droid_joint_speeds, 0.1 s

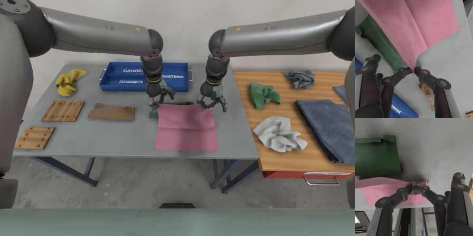R joints 106 20 -123 86 -64 17 -115, 585 -141 120, -1 0 -100, 0 -100 0, 0, tips 0 -11 143, 23 88 141, 0 5 144, -23 78 145. L joints 106 11 -125 80 -61 22 121, 597 90 120, -1 0 -100, -79 62 1, 0, tips 0 9 144, 23 -77 146, 0 -7 146, -23 -78 145. Torso joints 808. Base. Head 0 54. Camera 129 0 665, 58 0 -81, 0 -100 0

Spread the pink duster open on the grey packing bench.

[-0.16, -0.11, -0.07, -0.27, 0.10, -0.01, -0.11, 1.00, 0.000, 0.000, 0.000, 0.000, 0.000, 0.000, 0.000, 0.000, 0.000, 0.000, 0.000, 0.000, -0.16, -0.08, -0.07, -0.27, 0.07, 0.00, -0.13, 1.00, 0.000, 0.000, 0.000, 0.000, 0.000, 0.000, 0.000, 0.000, 0.000, 0.000, 0.000, 0.000, 0.000, 0.000, 0.000, 0.00, 0.00, 0.00]
